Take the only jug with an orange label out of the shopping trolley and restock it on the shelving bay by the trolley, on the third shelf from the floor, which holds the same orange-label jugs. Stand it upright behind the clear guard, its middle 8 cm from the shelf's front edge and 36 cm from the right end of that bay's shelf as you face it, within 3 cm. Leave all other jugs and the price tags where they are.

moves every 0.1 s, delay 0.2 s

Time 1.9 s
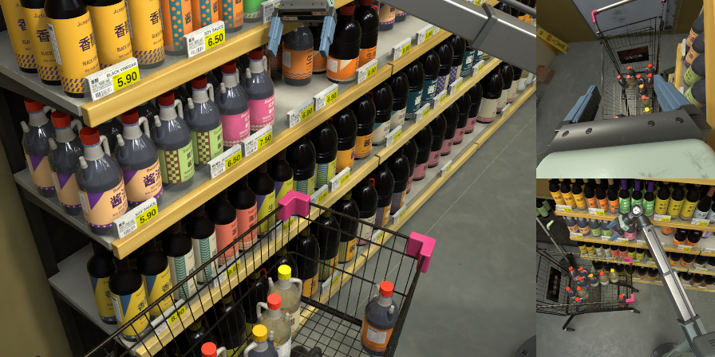C538 R512620505481559421407514533094e546596548

hold
R507505498
R518513495
R531523492501500500500
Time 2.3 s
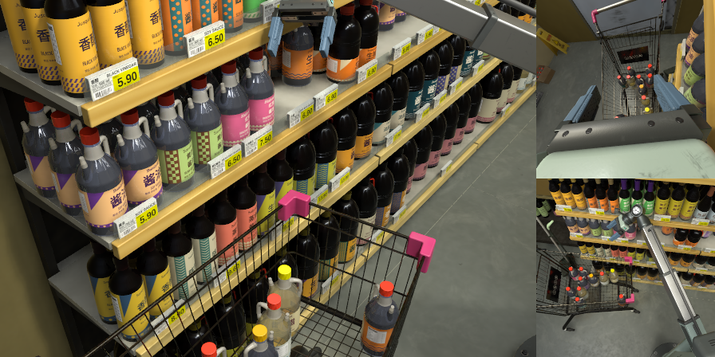C538 R512621505481559421407514533094e546596548

R541530490
R546532489502500500500
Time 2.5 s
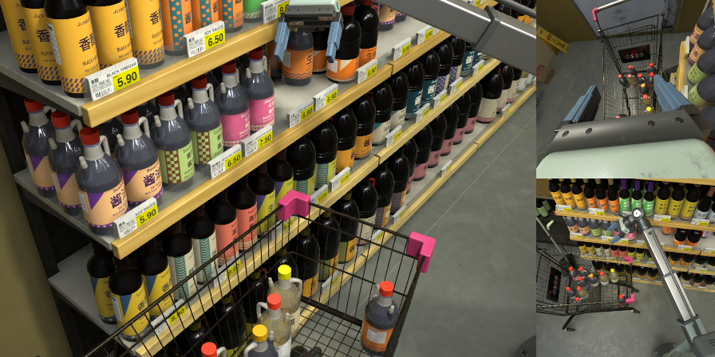C538 R517624504481559422407514533094e549598548

R549534488
R548534488502499501500
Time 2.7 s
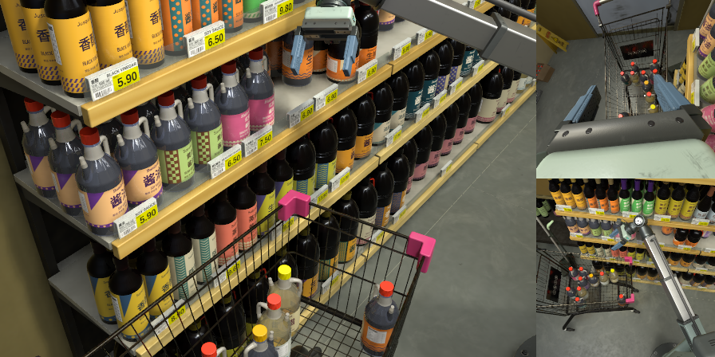C538 R526631502481560422407514534094e557603545

R548536487502498501500
R548537487503496502500
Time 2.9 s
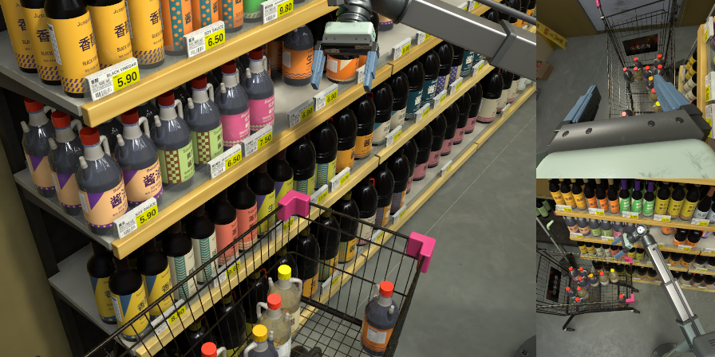C538 R536638499481561423407513534094e568610543

R546538488503495504500
R545539487503493506500
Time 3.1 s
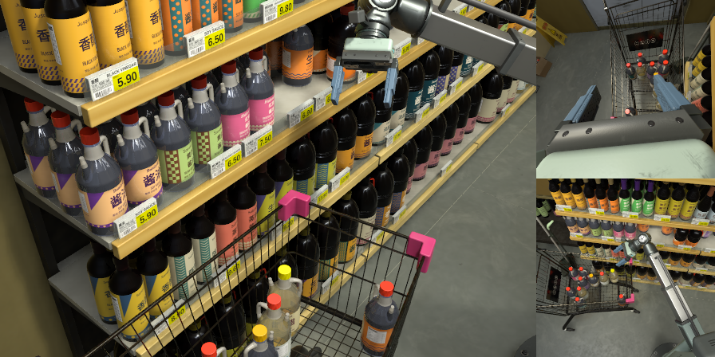C538 R543643497481561423406512533094e578616540

R543541486504490507500
R541545484504486510500
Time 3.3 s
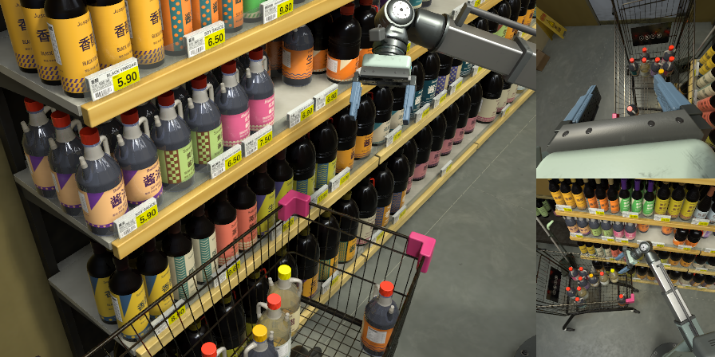C538 R555653494482563424405508529094e587623537

R535546483505482513500
R529550482505478516500
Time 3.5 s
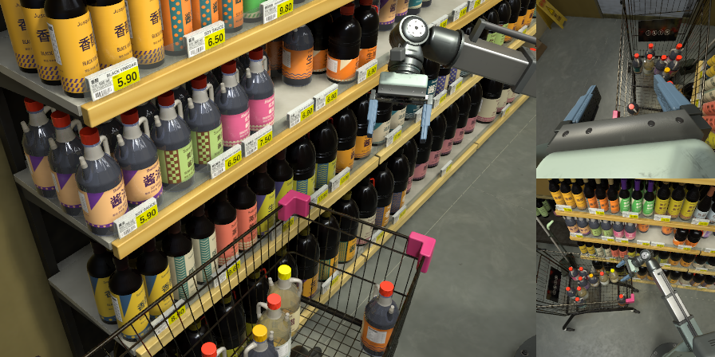C538 R564662491485564425402501521094e596631534

R522553482505474517500
R514556483506472515500
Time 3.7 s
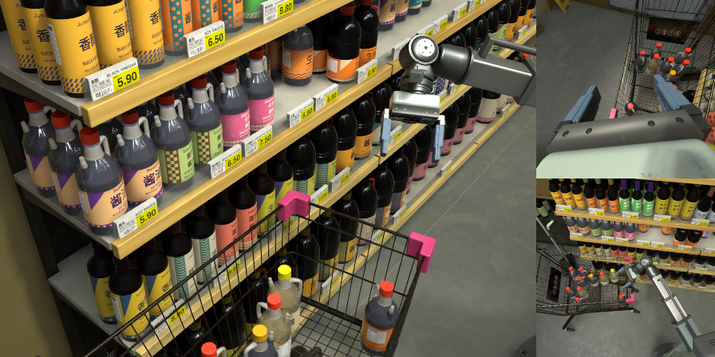C538 R572672487488565425401490507094e602639531

R506557485507473511500
R498558488508474506500
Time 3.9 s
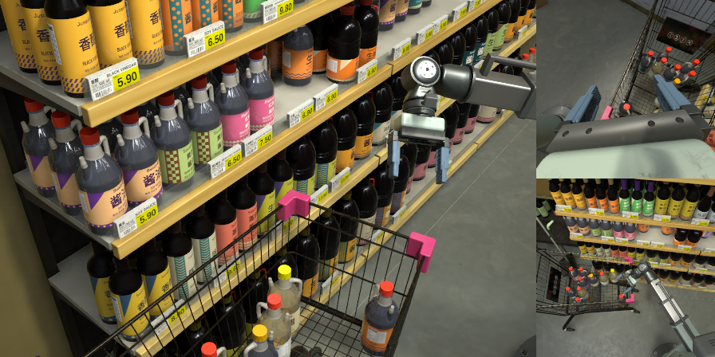C538 R576684483495567426403478488094e604648528

R493560492508475502500
R489559498509477500500
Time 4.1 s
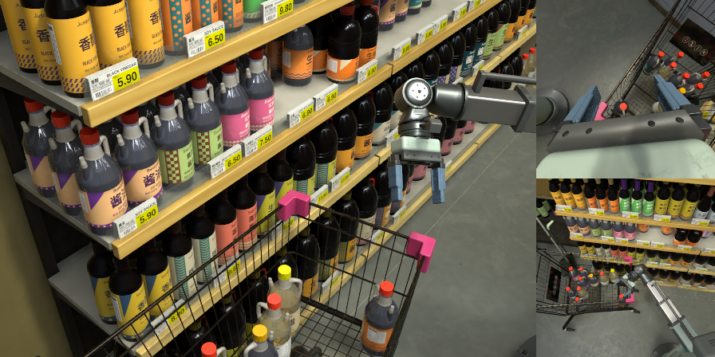C538 R577693481501569428407474473094e601656523

R486558502510478498500
R484557507511479497500
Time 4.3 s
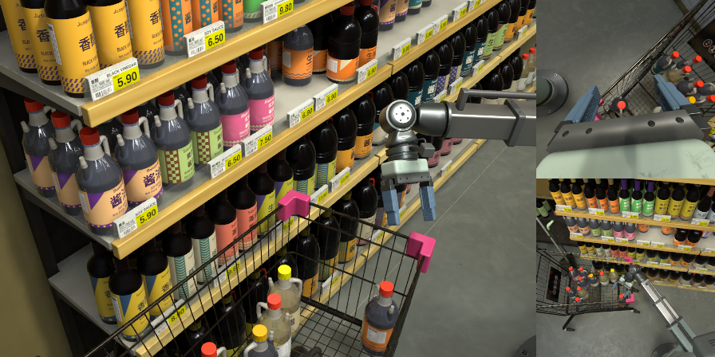C538 R575708479515574435417475451094e593665519

R481558510511480497500
R482553513510481496500
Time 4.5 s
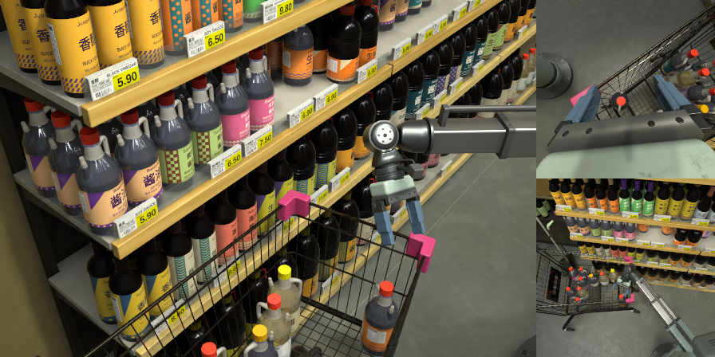C538 R572721480526578444425480437094e584673515

R481550515510483495500
R484541514509486496500
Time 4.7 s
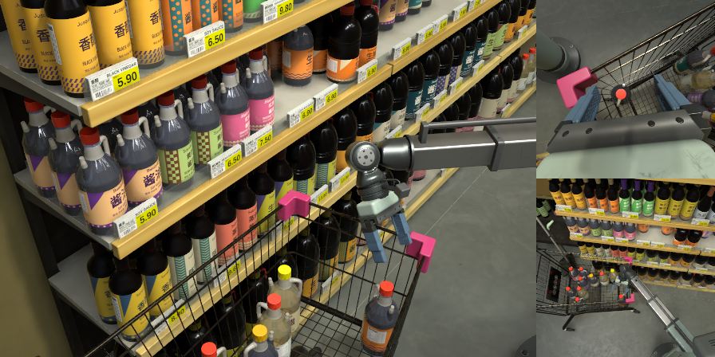C538 R568733482535582454435487426094e575682512

R488531511507489497500
R493518507504493498500
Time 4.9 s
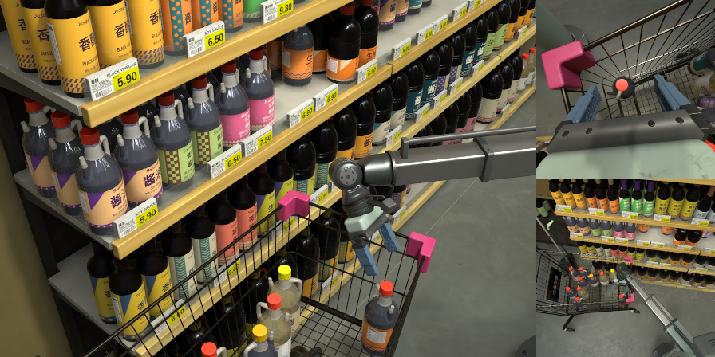C538 R564743485543583464443494418094e566691509

R497508503
hold
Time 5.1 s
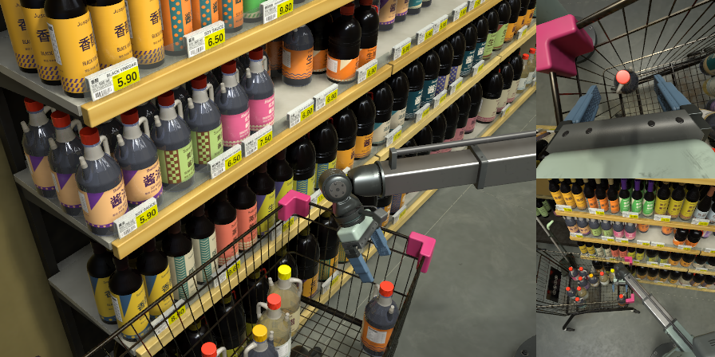C538 R562748487547583471450499414094e560697507

hold
hold
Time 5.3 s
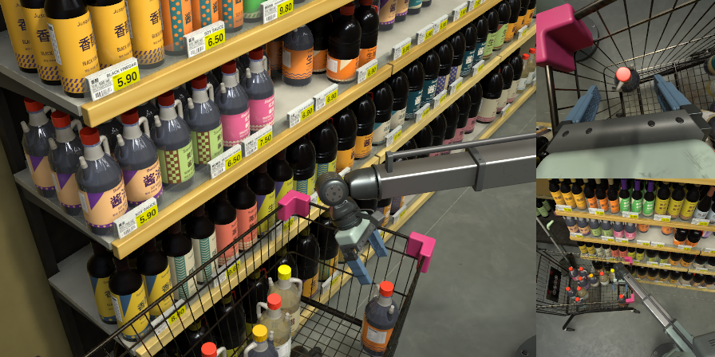C538 R562749488548583472451500413094e558699506

R503509499500500499486
R507519498499500497466
R510525497498500496500
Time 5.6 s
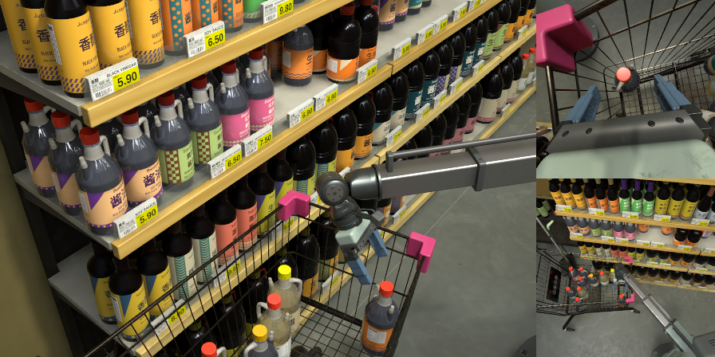C538 R562749488548583472451500413094e559699506

R511525496498500497462
R510523496498500498500
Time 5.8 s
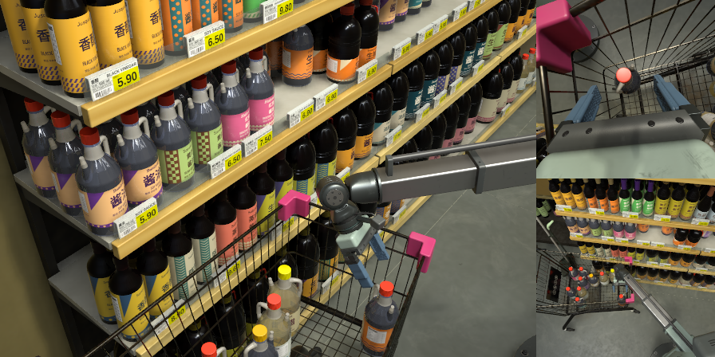C538 R563753487550582472451500413088e559703506

R508519496499500498500
R507516497
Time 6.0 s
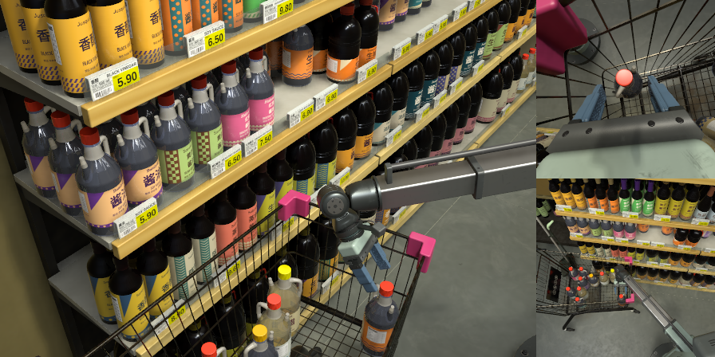C538 R565758486552580471451500413070e560708506

R506512497
R503507498
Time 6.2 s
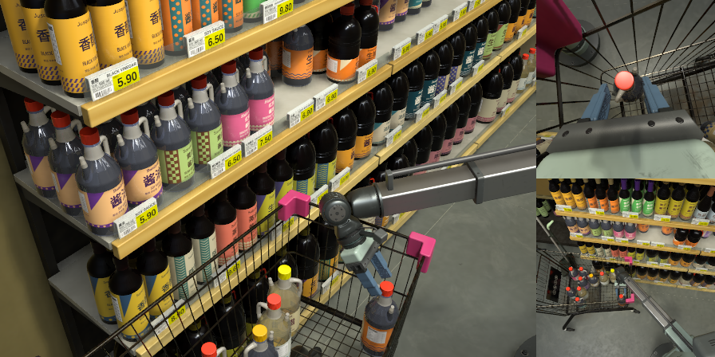C538 R567762486553579470451500413052e561713506

R501503499
hold
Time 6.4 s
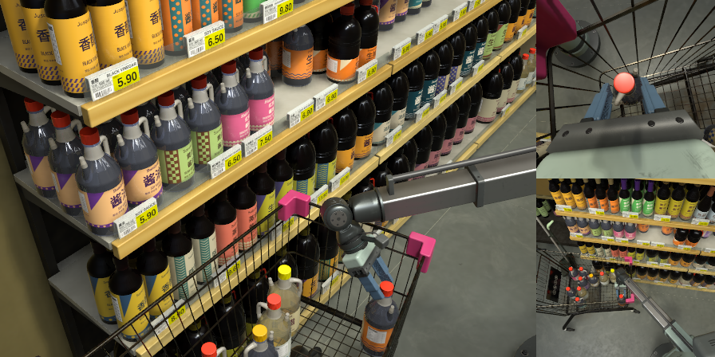C538 R568765485553579470451500413050e562715505

R500500500500500500460
R500500500500500500460
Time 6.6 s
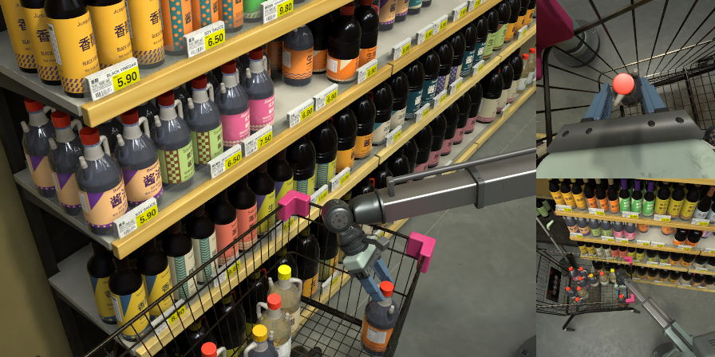C538 R569766485553579470451500413050e562716505

R500500500500500500460
hold
R500500500500500500460
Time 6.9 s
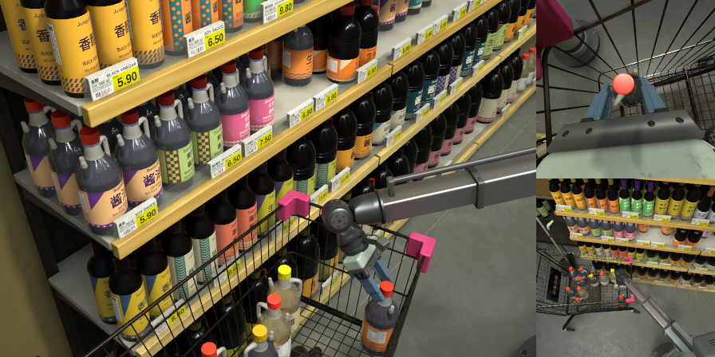C538 R569766485553579470451500413050e562716505

hold
hold
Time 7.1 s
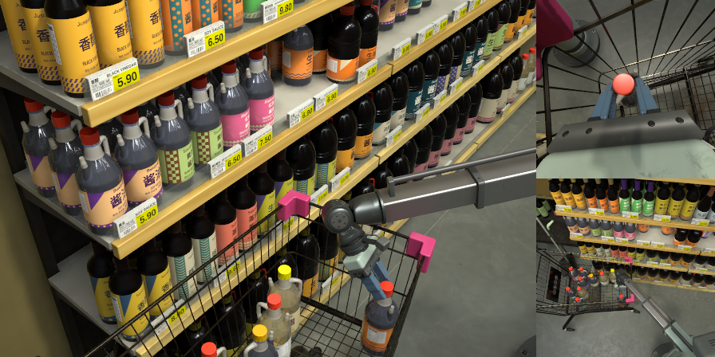C538 R569766485553579470451500413032e563716505

hold
R500495500
R500487500
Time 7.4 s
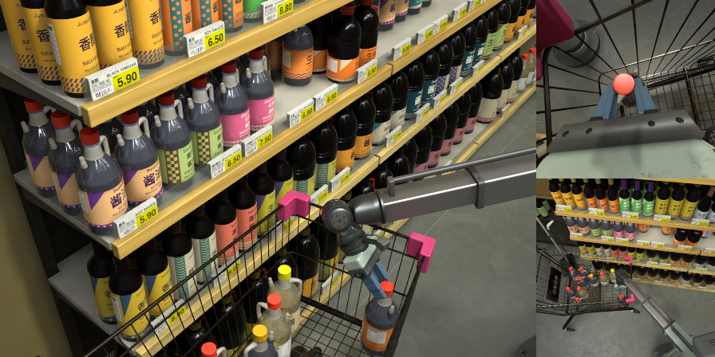C538 R569766485553579470451500413032e563716505

R500475500500501500500
R499464500
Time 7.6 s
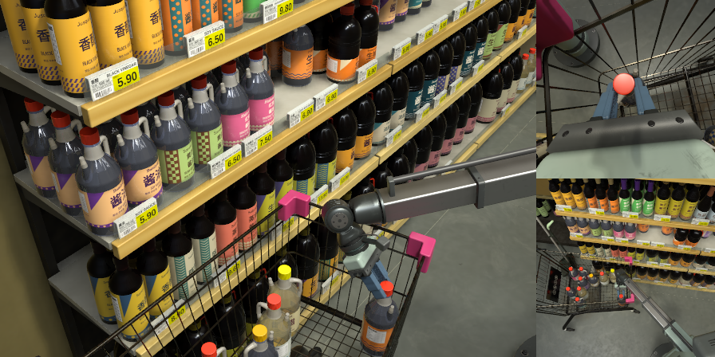C538 R569765485553580470451500413032e563715505

R497458500500503500500
R497461500500505500500
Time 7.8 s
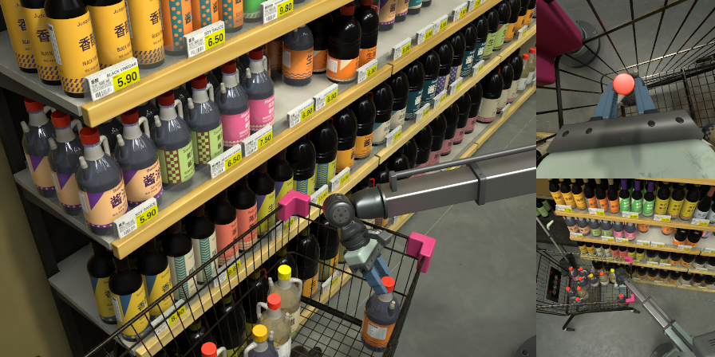C538 R569760485552580470450500413032e563712505

R497472500500505500500
R499486500
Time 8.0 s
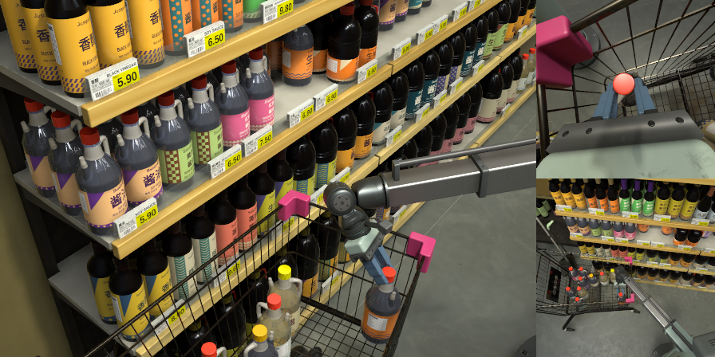C538 R568751485551580469448500415032e563704505

hold
hold
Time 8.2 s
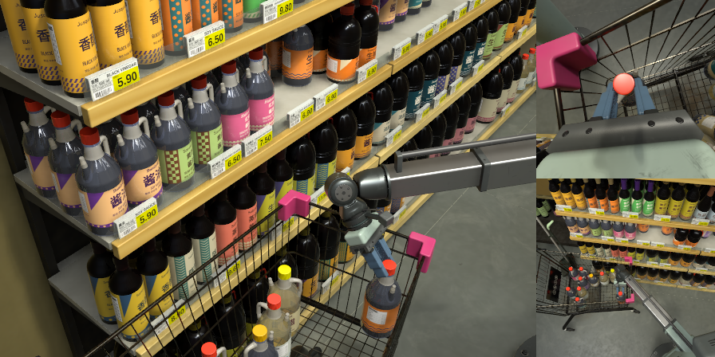C538 R568748485550580468445500416032e564699506

R499498500499500499500
hold
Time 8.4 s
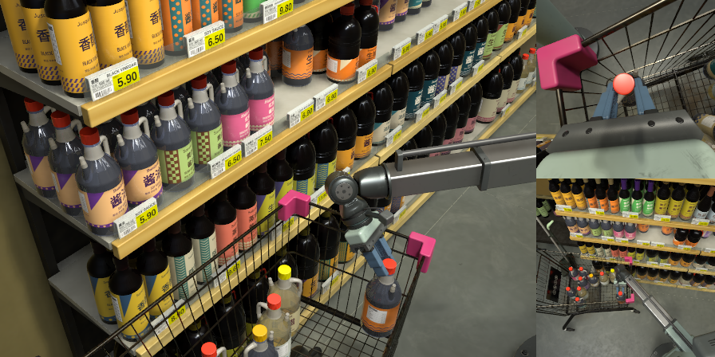C538 R568747485550580467445500416032e564698506

hold
hold
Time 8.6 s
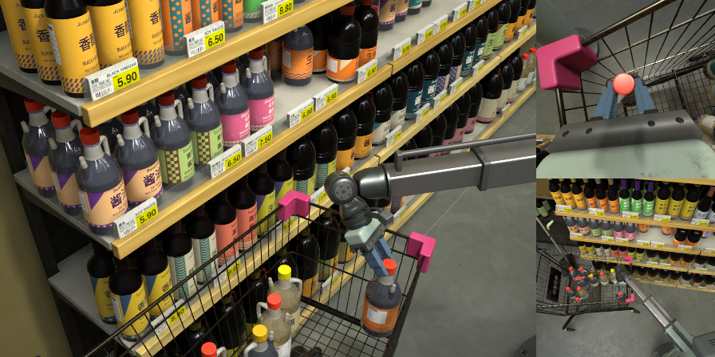C538 R568747485550580467445500416032e564698506

R496482500500506500500
R492466500501513500500
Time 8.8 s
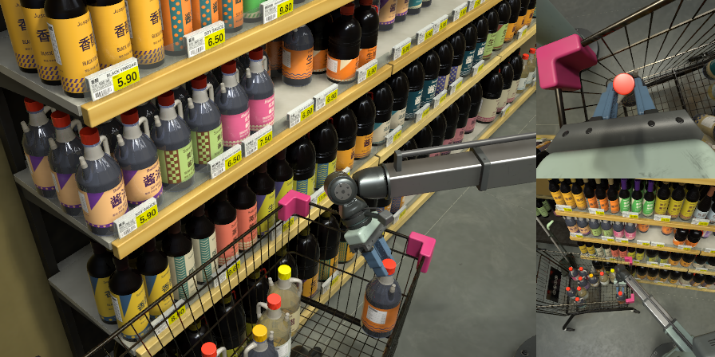C538 R567747485550580467445500416032e563698507

R487454499500521500500
R484453498500527500500
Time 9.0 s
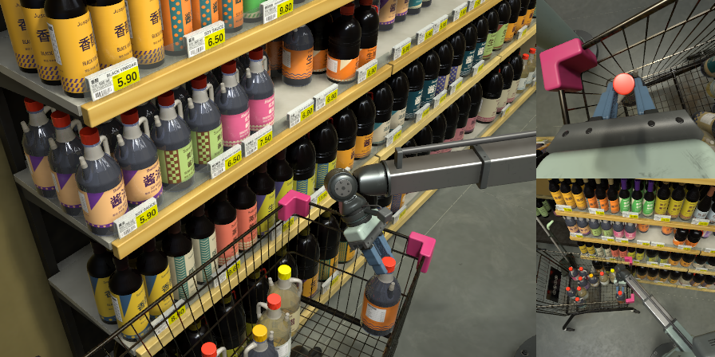C538 R567745485549580466443500418032e563697507

R482455498499531500500
R482459499498532499500
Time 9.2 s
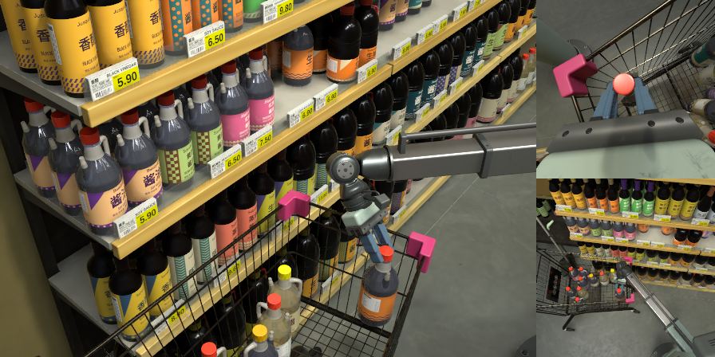C538 R564736484544580460432501427032e564688510

R483462499496531499500
R484464500494531499500
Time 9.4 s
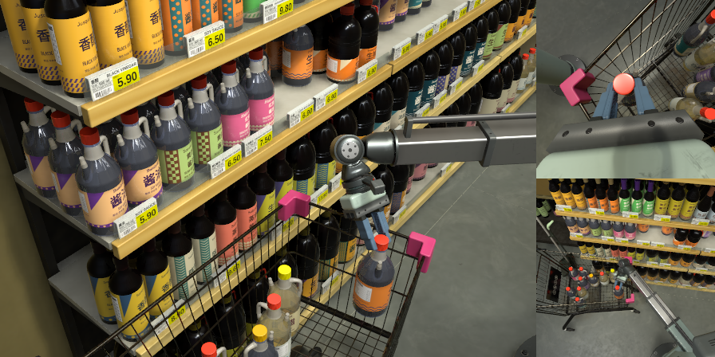C538 R560725484531580449414500449032e566680514

R484465500493531499500
R485468501492529499500
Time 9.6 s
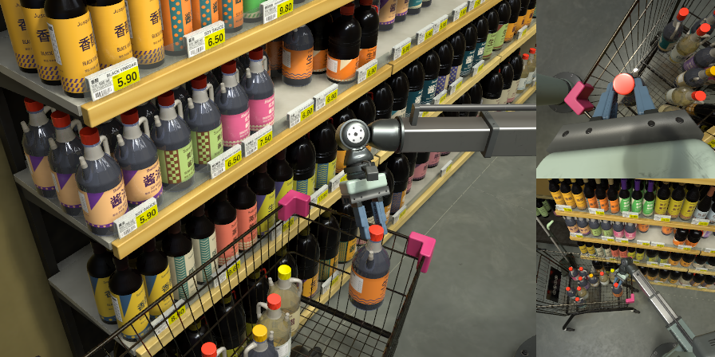C538 R556717484519579441405500469032e569674518

R486469502490528500500
R487469503488527501500
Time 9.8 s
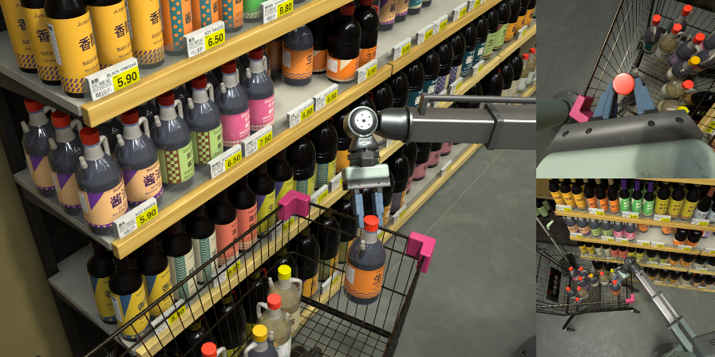C538 R554712484509576436401500486032e574670521

R488467504487526502500
R489466506486524503500
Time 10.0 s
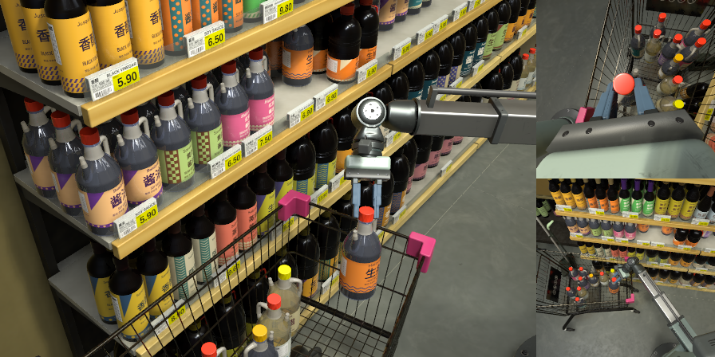C538 R550705484492571430401500511032e578666524

R490466509485523505500
R491464511484522506500
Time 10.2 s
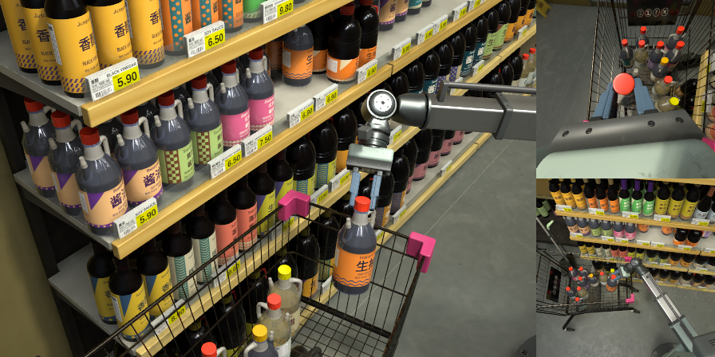C538 R548698485478565427404500529032e584664527

R492463512485520508500
R493462514485519509500
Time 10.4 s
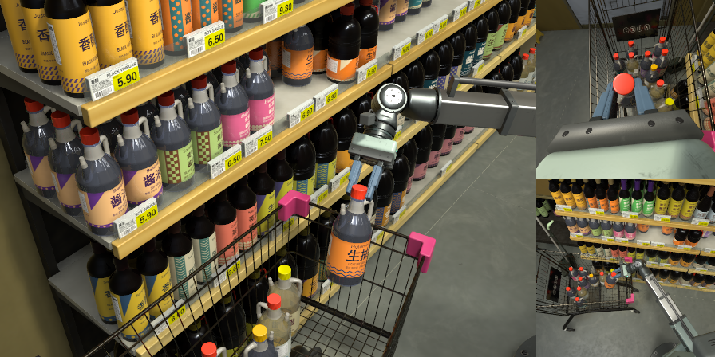C538 R545691487463556426410500544032e590662529

R494461518485519511500
R495461520486518512500
